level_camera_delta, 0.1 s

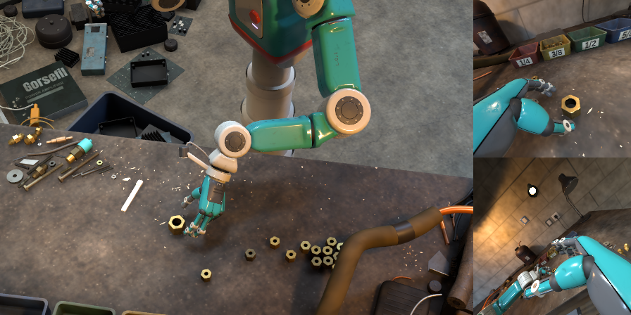R -205 822 966, 77 -12 -63, -63 2 -78, 63, tips 10 -8 81, 14 69 82, 3 70 83, -8 70 80, -19 69 68. L -66 1035 624, -60 80 -11, -19 0 98, 47, tips 10 -2 82, 16 -59 83, 4 -59 83, -7 -26 44, -14 -26 39. Camera 1068, 2 81 59, 100 -2 0

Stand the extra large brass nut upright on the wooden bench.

R500500500500500500500 L490513497499501500493t500497500i500501500m500502500r500500500l500500500
